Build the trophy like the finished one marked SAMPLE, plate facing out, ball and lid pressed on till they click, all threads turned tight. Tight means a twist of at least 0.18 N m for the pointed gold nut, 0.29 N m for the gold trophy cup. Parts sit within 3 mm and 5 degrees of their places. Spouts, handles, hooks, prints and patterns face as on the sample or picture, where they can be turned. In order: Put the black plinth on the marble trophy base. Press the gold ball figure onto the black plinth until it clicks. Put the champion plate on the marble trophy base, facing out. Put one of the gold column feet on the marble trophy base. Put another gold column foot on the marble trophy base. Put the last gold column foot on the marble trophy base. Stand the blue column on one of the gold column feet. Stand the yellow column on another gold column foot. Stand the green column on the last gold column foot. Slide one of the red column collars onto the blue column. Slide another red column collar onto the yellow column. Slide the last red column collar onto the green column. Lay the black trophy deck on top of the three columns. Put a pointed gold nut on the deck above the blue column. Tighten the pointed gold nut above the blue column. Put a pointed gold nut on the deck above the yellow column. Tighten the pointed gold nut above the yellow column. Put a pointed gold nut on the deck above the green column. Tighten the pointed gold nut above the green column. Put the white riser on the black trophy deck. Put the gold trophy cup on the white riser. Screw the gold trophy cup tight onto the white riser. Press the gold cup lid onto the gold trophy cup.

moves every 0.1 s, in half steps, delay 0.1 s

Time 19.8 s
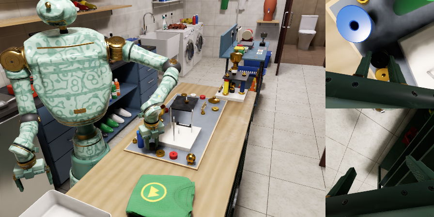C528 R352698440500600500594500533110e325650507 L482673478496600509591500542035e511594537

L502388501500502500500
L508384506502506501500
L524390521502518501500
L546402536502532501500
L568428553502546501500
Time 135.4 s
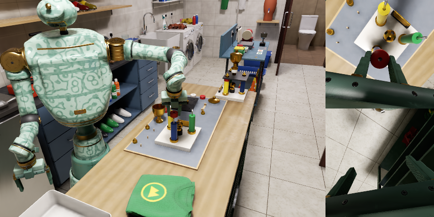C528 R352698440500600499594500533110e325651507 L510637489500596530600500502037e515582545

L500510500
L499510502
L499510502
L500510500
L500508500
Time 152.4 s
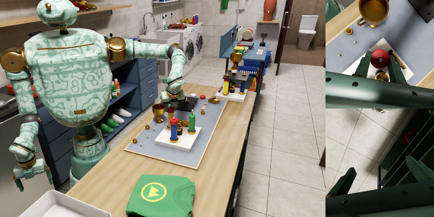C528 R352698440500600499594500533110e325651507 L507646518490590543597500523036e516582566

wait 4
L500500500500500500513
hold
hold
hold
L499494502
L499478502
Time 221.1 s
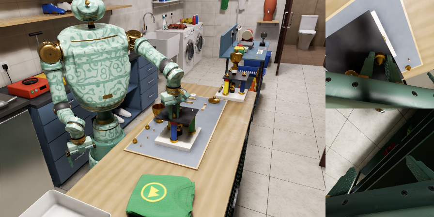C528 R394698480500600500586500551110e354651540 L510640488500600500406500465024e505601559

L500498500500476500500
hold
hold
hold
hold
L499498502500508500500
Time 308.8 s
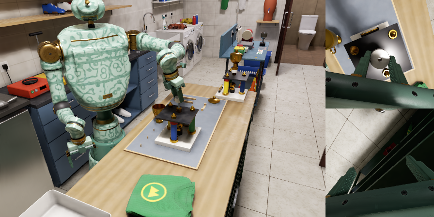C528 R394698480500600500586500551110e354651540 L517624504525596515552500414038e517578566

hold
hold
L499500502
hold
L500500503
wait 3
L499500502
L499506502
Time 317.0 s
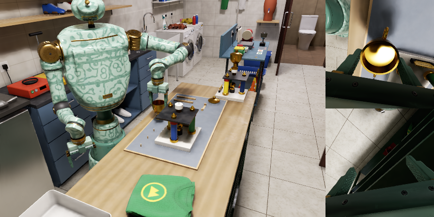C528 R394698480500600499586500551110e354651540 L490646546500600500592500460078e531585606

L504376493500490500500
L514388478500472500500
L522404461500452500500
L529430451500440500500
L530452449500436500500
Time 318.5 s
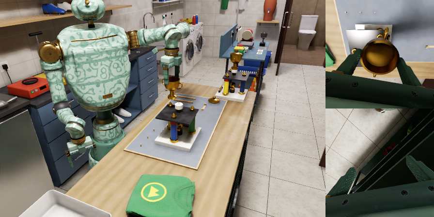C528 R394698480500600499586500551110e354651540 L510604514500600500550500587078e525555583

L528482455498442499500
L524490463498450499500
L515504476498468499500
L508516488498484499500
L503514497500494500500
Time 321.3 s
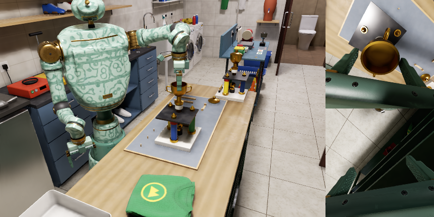C528 R394698480500600500586500551110e354651540 L517607504500600500497500600090e521554576

L497490500500466500474
L497494500500512500500
L500496500500570500500
L500496500500604500500
L500496500500614500500
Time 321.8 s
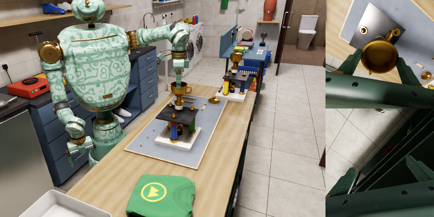C528 R394698480500600499586500551110e354651540 L517606504500600500517500599077e521554576

L500496500500614500500
L498496499500614500500
L498496499500614500500
L498496499500614500500
L498496499500612500500
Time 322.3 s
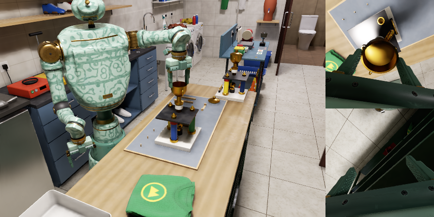C528 R394698480500600499586500551110e354651540 L517606504500600500597500525077e522563575

L498496499500612500500
L497496497500614500500
L497496497500614500500e496536492
L497496497499614502500
L496498499499614502500
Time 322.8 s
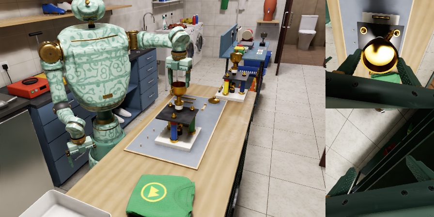C528 R394698480500600499586500551110e354651540 L517606504501600501571500430077e522571573

L496498499499614502500
L496498499499614502500e498510496
L496498499499614502500e500500500
L496498499500614500500e500496500
L496498499500614500500e500500500
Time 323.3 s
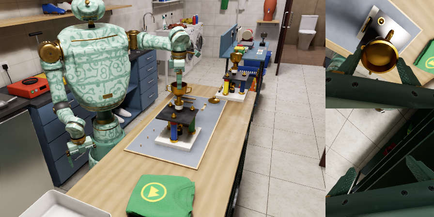C528 R394698480500600499586500551110e354651540 L517606504501600500486500401077e522574573

L494498500502614501500e498500496
L494498500502614501500e498500499
L496498502502614501500e500496500
L496498502502614501500e500496500
L496498502502614501500e498500496
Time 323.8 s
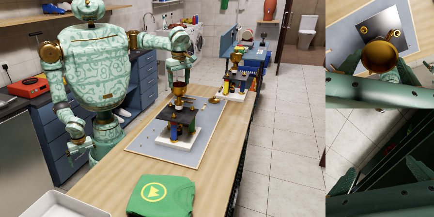C528 R394699480500600500586500551110e354651540 L517606504500600499407500462077e522574573

L496498502500614500500e500500500
L496498502500610500500e500500500
L499498502500574500500
L499498502500532500500
hold
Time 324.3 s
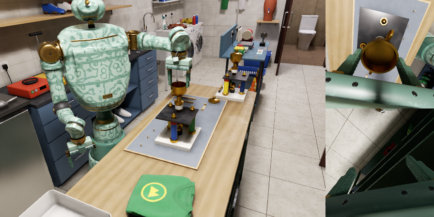C528 R394698480500600500586500551110e354651540 L517606504500600500411500546077e521575572

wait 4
L496496502
hold
hold
hold
L499494502500456500513
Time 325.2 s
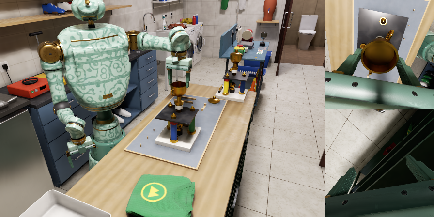C528 R394698480500600500586500551110e354651540 L517606504500600500411500546077e521575572

L499492502500412500500
L499492502500394500500
L499496502500394500500
L500498500500394500500
L500498500500394500500
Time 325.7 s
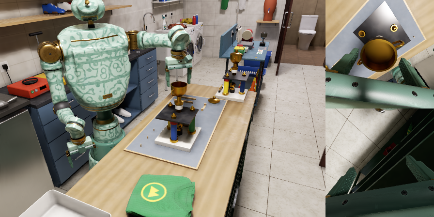C528 R394698480500600500586500551110e354651540 L516605504500600500409500459090e522567574

L499498502500394500500
L499498502500394500500
L502498501500394500500
L502498501500394500500
L499498502500394500500
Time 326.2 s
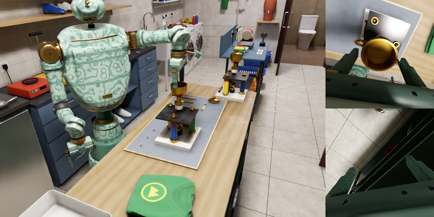C528 R394698480500600500586500551110e354651540 L517605504500600500483500401090e522560576

L497498500500394500500
L500498500500396500500
L500498500500394500500
L499498502500394500500
L499498502500394500500
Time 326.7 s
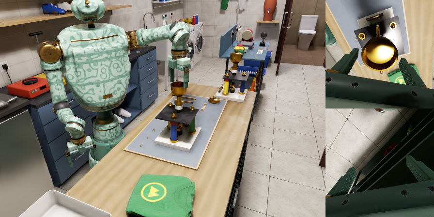C528 R394698480500600500586500551110e354651540 L517605504500600500572500431090e521553576

L500500500500394500500
L500500500500394500500e489468501
L500498500500394500500
L497496500498394499500
L499498502498396499500e493482502
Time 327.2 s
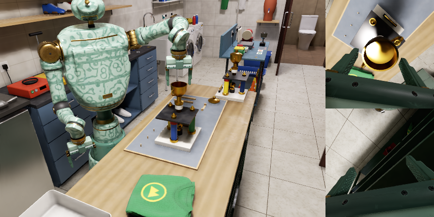C528 R394698480500600500586500551110e354651540 L517605504500600500599500512090e518547576

L499500502500396500500e499498502
L500500500499394502500e500500500
L500500500499394502500e500500500
L499500502500394500500e503506500
L500502503500398500500
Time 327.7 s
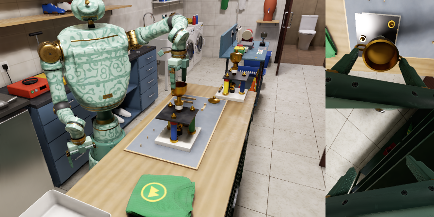C528 R394698480500600500586500551110e354651540 L516605504500600500537500593090e518545576

L502502501500416500500e500500500
L499502502500444500475
L499502502500510500500
L498500499500574500500
L498500499500606500500
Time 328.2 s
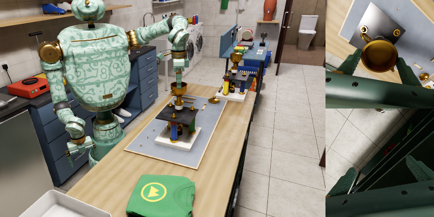C528 R394698480500600499586500551110e354651540 L517605504500600500521500598077e518547577

L498500499500612500500
L498502499500612500500
L498502499500610500500
L498502499500610500500
L498502499500610500500
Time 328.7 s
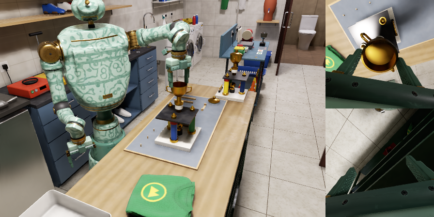C528 R394698480500600499586500551110e354651540 L517605504500600500590500544077e521553577

L497502497500612500500
L497502497500612500500
L497502497500612500500
L497502497500612500500
L496502499500610500500
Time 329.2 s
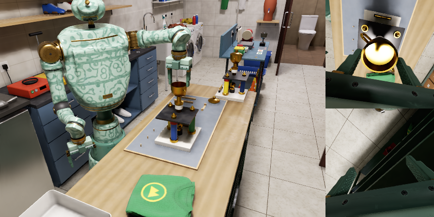C528 R394698480500600499586500551110e354651540 L517605504500600500579500438077e522562576

L496502499500610500500
L496502499500612500500
L496502499499612502500
L496502499499610502500
L494502500500612500500
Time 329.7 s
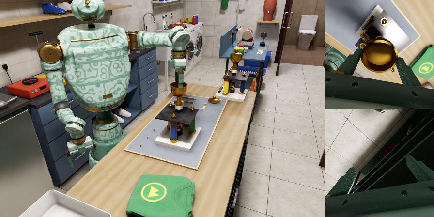C528 R394698480500600499586500551110e354651540 L517605504500600500500500400077e522568574

L494502500500612500500
L494502500502612501500
L494502500502610501500e495516493
L494502500502610501500e497508497
L496502502500610500500e500500497
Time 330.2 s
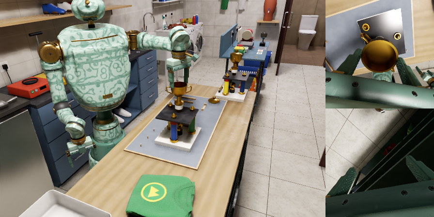C528 R394698480500600499586500551110e354651540 L517605504500600499411500455077e521575572

L496502502500612500500e502498501
L496502502500612500500e502498501
L496502502502612501500
L496502502503612500500
L496502502500604500500
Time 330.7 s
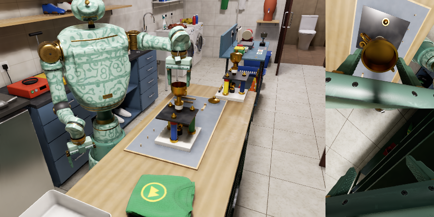C528 R394698480500600500586500551110e354651540 L517605504500600500415500552077e521576572

L499502502500566500500
hold
L499502502500504500500
L499502502500502500500
hold
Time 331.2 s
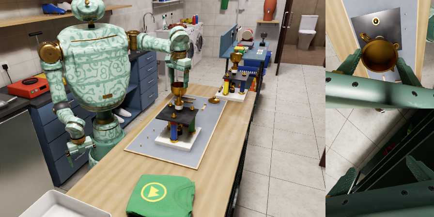C528 R394698480500600500586500551110e354651540 L517605504500600500433500575077e520578571

L499502502500494500513
L499500502500454500500
L499498502500412500500
L499494502500392500500
L499494502500390500500
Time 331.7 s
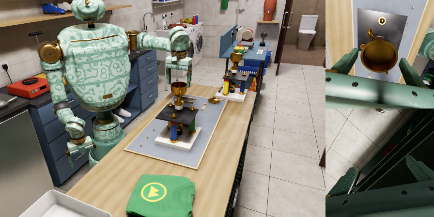C528 R394698480500600500586500551110e354651540 L517605504500600500409500541090e521576572

L500496500500388500500
L500498500498388499500
L500498500498390499500
L499498502500388500500
L499498502499388502500
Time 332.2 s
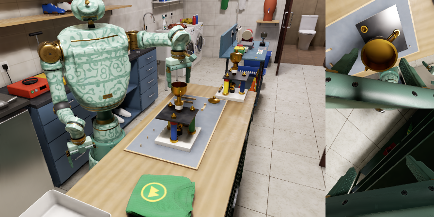C528 R394698480500600499586500551110e354651540 L517605504500600500424500435090e522565575

L500500500500388500500
L500500500500390500500
L500498500500390500500
L499498502500388500500
L499498502500390500500
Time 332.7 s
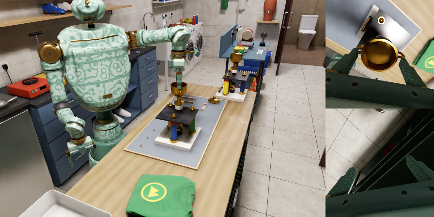C528 R394698480500600500586500551110e354651540 L517605504500600500507500400090e522559576

L499498502500388500500
L500498500500388500500
L498498499500390500500
L497498500500390500500
L499498502499388502500
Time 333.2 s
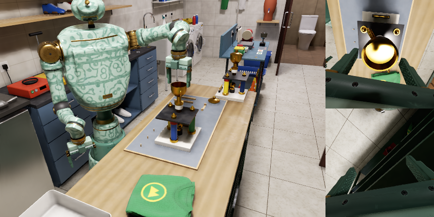C528 R394698480500600499586500551110e354651540 L516605504500600500589500455090e520552576

L499498502499388502500
L502500501500388500500
L500500500500388500500
L500498500500390500500e493484499
L499498502500390500500e497494500
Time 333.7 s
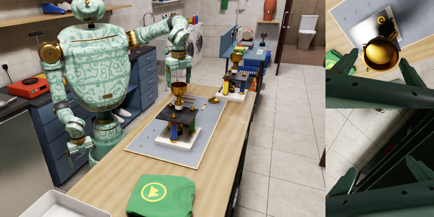C528 R394698480500600500586500551110e354651540 L516605504500600500579500561090e517545576

L499502502500388500500e500500500
L499504502500392500500e503506500
L500502500500412500500
L500502500500444500474
L499500502500512500500
